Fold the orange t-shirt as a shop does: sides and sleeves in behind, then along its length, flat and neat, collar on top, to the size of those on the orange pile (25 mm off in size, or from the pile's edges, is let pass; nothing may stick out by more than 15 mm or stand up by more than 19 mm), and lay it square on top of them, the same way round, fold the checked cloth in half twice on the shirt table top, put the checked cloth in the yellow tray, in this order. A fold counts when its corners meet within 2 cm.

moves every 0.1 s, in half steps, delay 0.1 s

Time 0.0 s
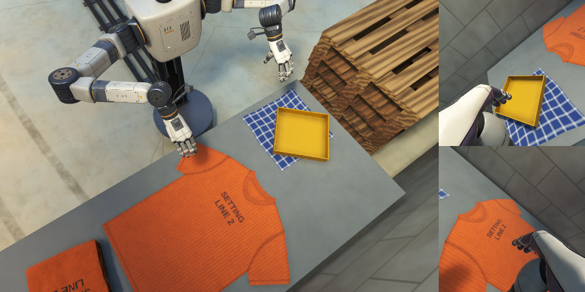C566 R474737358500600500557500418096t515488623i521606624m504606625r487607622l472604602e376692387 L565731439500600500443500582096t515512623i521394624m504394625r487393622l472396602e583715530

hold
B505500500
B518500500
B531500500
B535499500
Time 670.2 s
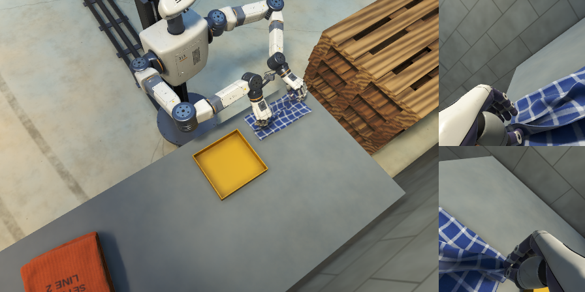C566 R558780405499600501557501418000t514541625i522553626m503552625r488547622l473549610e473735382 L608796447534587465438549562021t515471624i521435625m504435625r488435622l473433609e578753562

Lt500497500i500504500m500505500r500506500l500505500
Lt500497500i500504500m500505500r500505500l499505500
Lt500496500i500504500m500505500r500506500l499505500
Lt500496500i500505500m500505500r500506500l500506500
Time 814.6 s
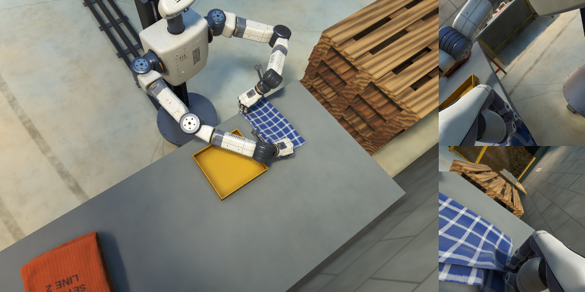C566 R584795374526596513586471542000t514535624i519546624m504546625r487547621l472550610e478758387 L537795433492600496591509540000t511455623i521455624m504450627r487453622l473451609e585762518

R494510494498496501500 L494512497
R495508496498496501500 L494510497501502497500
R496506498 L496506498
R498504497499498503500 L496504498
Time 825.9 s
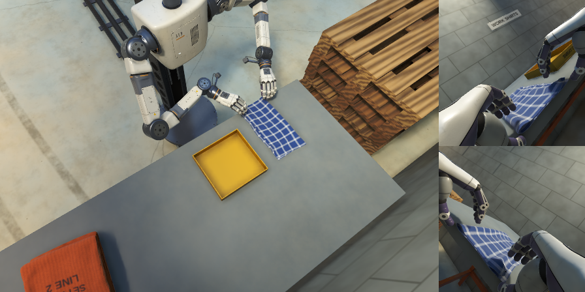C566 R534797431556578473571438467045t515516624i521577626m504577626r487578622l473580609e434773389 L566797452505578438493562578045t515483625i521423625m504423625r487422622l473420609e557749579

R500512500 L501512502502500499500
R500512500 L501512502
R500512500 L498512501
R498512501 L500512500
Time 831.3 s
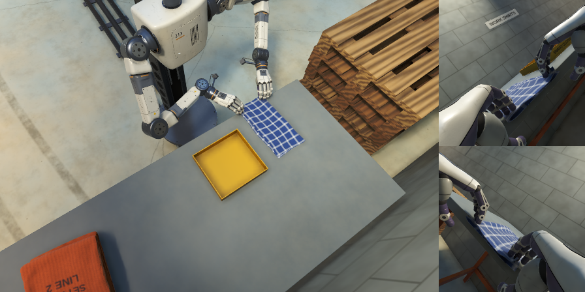C566 R531804435556579474571438466044t515517624i521576626m505576626r487577622l473579609e433776392 L563805457505578438494562578044t515483625i521424625m504423625r487423622l473421609e560745578

R515496491492502486500t500504500i500496499m499495500r500495500l500495500 L505496485486500499500t500495500i500504500m500506500r500505500l500504500
R509498492494502490500t500504500r500496500 L505498488488500500500t500499500m500501500r500508500l500508500
R505500497496500493500t500501500i500497500m500499500r500493500l500493500 L501498495491500501500t501492498i499507499m500502499l500508500
R502500499t500505499i500495499m500499499r500493500l500493500 L500500500495500499500t500499500i500502500m500501500r500502500l500503500
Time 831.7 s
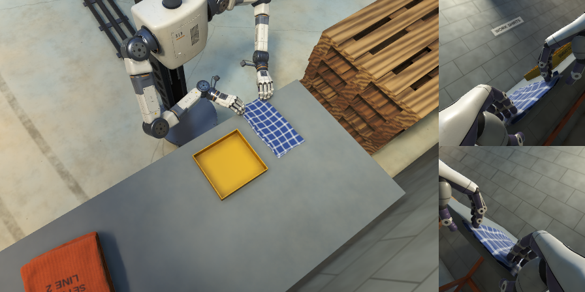C566 R535803433562572470565431469031t515523624i521568625m504569626r487570622l473572609e433777393 L564804454506572431494569572032t515477625i521431626m504430625r487430622l473427609e561746576

Rt500501500i500501500m500499500r500499500l500499500 L500500500t500492499i500504499m500503500r500503500l500504500
R500500500499500498500t500502500i500501500m500499500r500503500l500503500 Lt501488497i500506498m500505499r500503500
Ri500503500 Lt500501500i500498500m500501500r500498500l500498500
Ri500501500 Ll500496500
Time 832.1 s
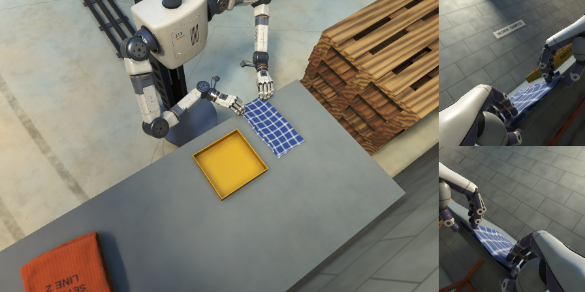C566 R535803433563571469564429470028t515525624i521568625m504568625r487567622l473569609e433777393 L564803454506571430495571571021t516470623i521435625m504432625r487435622l473433609e561747576

Li500494501
Li500497501
Li500499500
R500498500t500505500i500496500m500495500r500495500l500495500 Lt500496500i500505500m500504500r500506500l500505500
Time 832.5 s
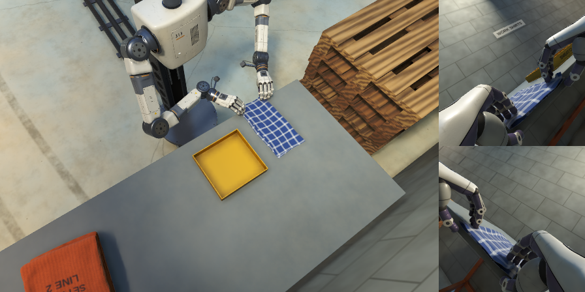C566 R535803433564571469564429470027t515526624i521568625m504568625r487569622l473571609e433777393 L564803454506571430495571571028t515474624i521430626m504432625r487432622l473430609e561747576

R504488500502500499500 L497488495i500506500m500505500
R507480500t500505500i500496500m500495500r500495500l500495500 L495478491501500502500m500505500r500506500l500505500
R507482500t500504500i500496500m500495500r500495500l500495500 L498480492t500496500i500506500m500505500r500506500l500506500
Rt500504500i500496500m500495500r500495500l500495500 Li500506500m500505500r500506500l500506500
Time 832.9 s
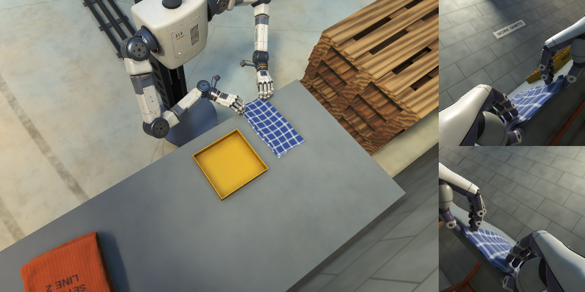C566 R536801433564571470564429470018t515531624i521564625m504563625r487564622l473566609e434777393 L564801453505571430494570571019t515471624i521436626m504437625r487438622l473435609e561747576

Rt500504500i500496500m500495500r500495500l500495500 Lt500497500i500506500m500505500r500506500l500506500
R500500500t500504500i500496500m500495500r500495500l500495500 L500500500t500497500i500506500m500505500r500506500l500506500
Rt500504500i500496500m500495500r500495500l500495500 Lt499496500i500506500m500505500r500506500l500506500
Rt500504500i500496500m500495500r500495500l500495500 Li500507499m500505500r500506499l500506500
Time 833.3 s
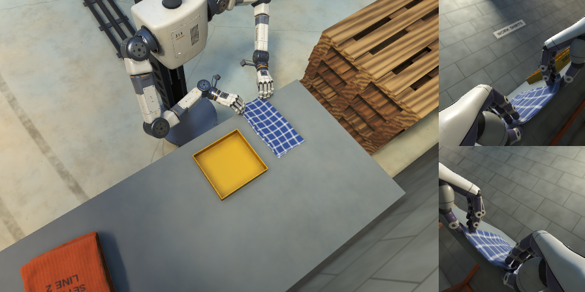C566 R536800433564571469564429470008t515535624i521560625m504557626r487558622l473559609e434776393 L564800452505571430494570571009t516467624i521443626m504443625r487445622l473442610e561746576

Rt500505500i500495500m500494500r500494500l500495500 Lt500496500i500507499m500505500r500506499l500506500
Rt500505500i500495500m500494500r500494500l500495500 Lt500496500i500506499m500505500r500505500l500506500
Rt500505500i500495500m500494500r500494500l500495500 Lt500495500i500505499m500506500
Rt500507500i500494500m500494499r500495500l500495500 Lt500493500m500506500
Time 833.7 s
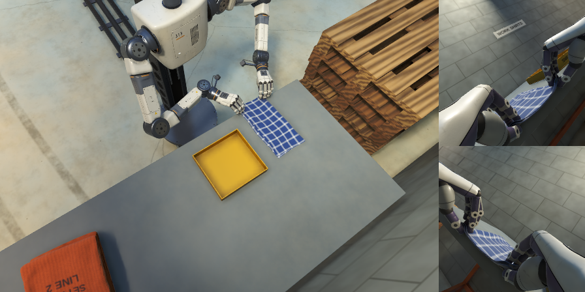C566 R536800433564570469564429470000t515538625i521555626m504552627r487551622l472553609e434776393 L564800452505571430494570571002t515465625i522449626m504448626r487452622l472450610e561746576

Rt500508499i500494499m500497498 Lt500496499i499502499m500502499
R500502500501500502500t500504498i500492498 Lt501487496i499507498m501505497
Rt500512496m501493497 Lt502479493i498512496m501508496
Rt501519493i499489496m501491497 Lt503474490i498515494m501510495
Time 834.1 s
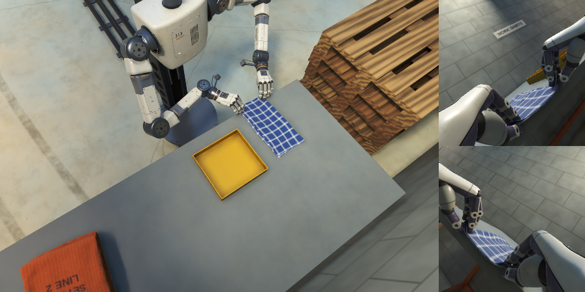C566 R536800433564571470564429469000t515538626i522553626m503552626r487547622l473549609e434776393 L564800452505571430494570571001t515464625i521449626m504448627r487453622l473451610e561746576

Rt502526490i498487495m501490496 L500502500500500500500
Rt502526490
Ri498487494
hold
Ri498486494
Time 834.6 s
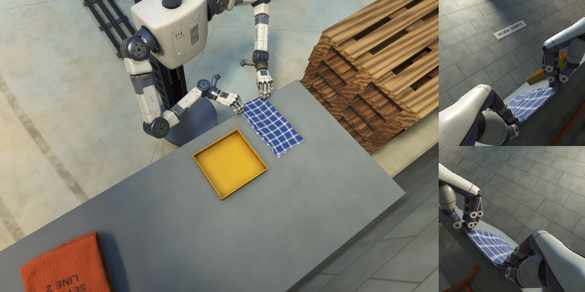C566 R536800433564571470564429469000t515540625i522553626m503551627r487547622l473549609e434776393 L563800452505571429494571570000t513464625i517450625m504449627r487453622l473451610e561746576

hold
hold
R502496499 L502498499
R502488496502500503500e508490490 L503490498503500501500
R507478491503500505500 L508480493507500500500
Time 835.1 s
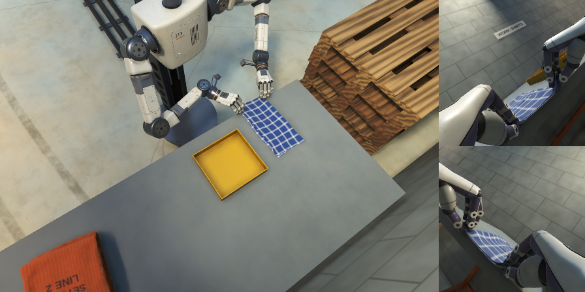C566 R536799433564571470564430469000t515541625i522554626m503551627r487547622l473549609e434776393 L563799452505571430494571571000t513464625i517450625m504449627r487453622l473451610e561746576

R509470488504500507500 L512472488509498499500
R511468484504500507500 L513468483509498499500
R513468483502500508500 L505466476507502500500e464556505
R515470482503502510500 L506466478507502500500
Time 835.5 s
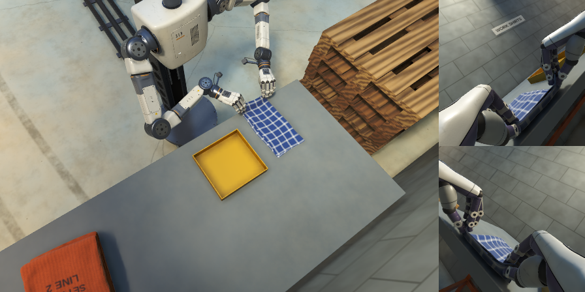C566 R538794431560575472567434468000t515541625i522554626m503551627r487547622l473549609e436773390 L566794450506575434494566575000t513464625i517450625m504449627r487453622l473451610e559748577

R517464478506502510500 L517466481510500501500
R520462474506500510500e522470478 L528464481514496501500
R524460470505500513500 L527460470514498501500
R526464466505502513500 L526464466515498503500
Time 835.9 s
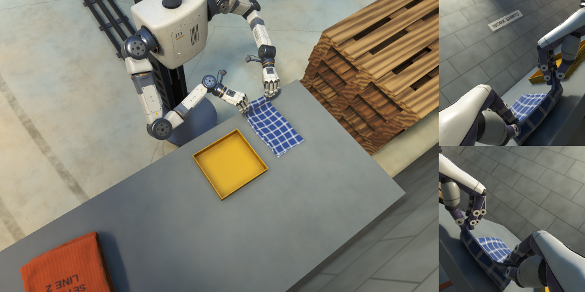C566 R541787426554580474572440465000t515541625i522554626m503550627r487547622l473549609e440769386 L569787445505580440493560579000t513464625i517450625m504449627r487453622l473451610e549764574

R526464466507502512500 L526464466514498501500
R525464467507500512500 L525462467516498500500
R525464467506500515500 L525464467514498501500
R526466466506502515500e524460481 L525466464514498501500
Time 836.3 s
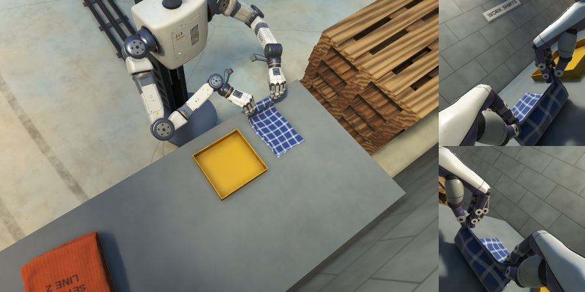C566 R546780420546586478577448462000t515542625i522554626m503550627r487547622l473549609e444762383 L574779439505586449492551585000t513464625i517450625m504449627r487453622l473451610e553769563

R529470462505502513500e522458482 L529472462514498501500
R529474459507502512500 L530474461514498501500
R529482459508500514500 L529480459514500501500
R532488456506500515500 L530486457517500501500
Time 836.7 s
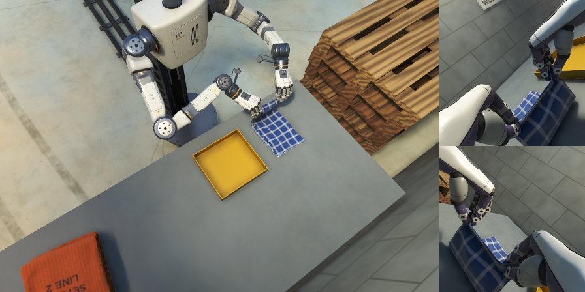C566 R552774412538591482581458459000t515542625i522554627m503550627r487547622l473549609e449755379 L579774431504591458490542590000t513464625i517450625m504449627r487453622l473451610e561768551

R533492453506502515500 L532492456517498501500
R533496453508502514500 L534496455514498501500
R532500456507502512500e519472493 L534500455514498501500
R532504456505502513500 L532504456514500501500
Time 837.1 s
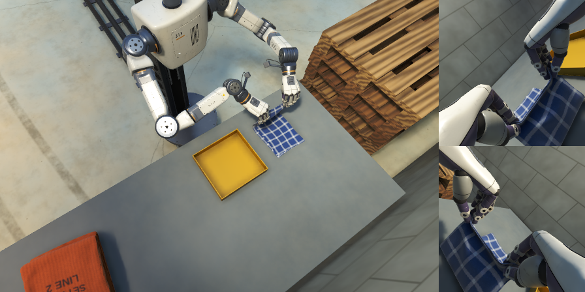C566 R559773404528595487584469456000t516542625i522554627m503550627r487547622l473549609e453749378 L586773422503595468489532594000t513464625i517450625m504449627r487453622l473451610e567766536

R529514455505502513500 L531512458514500501500
R528522458504500511500 L529522462512500500500
R527528459503500510500 L527528463512498500500
R526532461504502507500 L528530465509498499500
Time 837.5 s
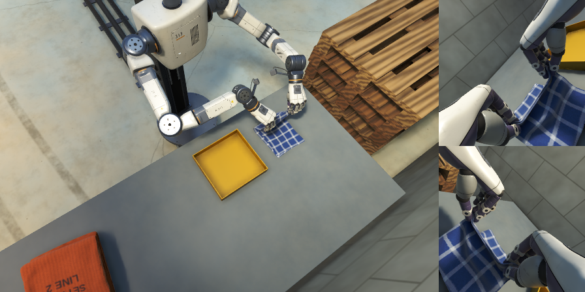C566 R565776396520597490586478455000t516542625i522554627m503550627r487547622l473549609e457745378 L592776414502597477488523597000t513464625i517450625m504449627r487453622l473451610e570764524

R524534462504502507500 L528532465509498499500
R524538462503502510500 L526536466509500499500
R523538461502500508500 L526536466509500499500
R523538463502500508500 L525538467507500500500
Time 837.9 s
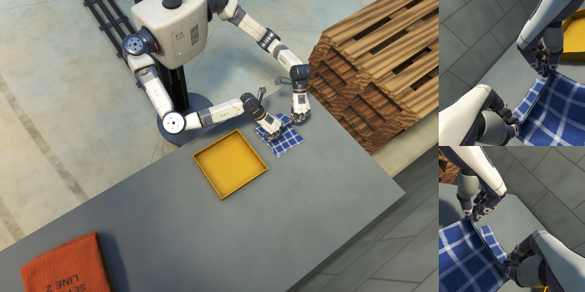C566 R570782389514599493587484453000t516542625i522554627m503550627r487547622l473549609e461745380 L597782407501599484488516598000t513464625i517451625m504449627r487453622l473451610e570762514

R521540464502502508500 L526538469507498500500
R520540467501502506500 L524538470506498499500
R518538471501502506500 L521536473506500499500
R513532474500500504500 L517532478504500500500
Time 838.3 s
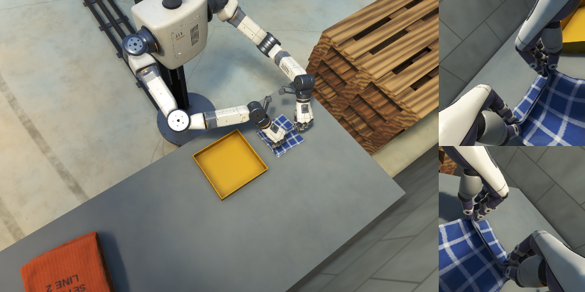C566 R575789382510599496588489453000t516542625i522554627m503550627r487547622l473549609e465745383 L601789401501599489487511599000t514464625i517451625m504449627r487453622l473451610e570761505

R509524481e511496507 L515524486
R505520485499500503500 L511518491502500499500
R502512492 L507512496
hold
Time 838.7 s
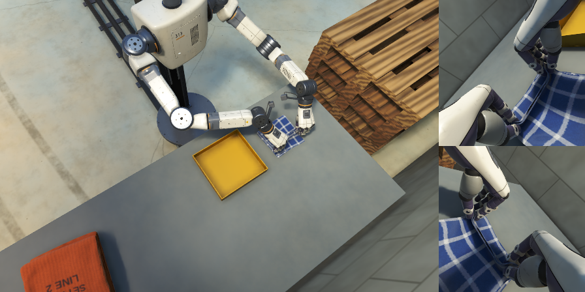C566 R577793379508600497588491453000t516542625i522554627m503550627r487547622l473549609e468745385 L603793398500600492487508599000t514464625i517451625m504449627r487453622l473451610e569759499

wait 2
R497506495 L504502500
R499506494499502503500 L506502499502498499500
R500506493 L507504496
R502506492500500504500 L508504493503500498500
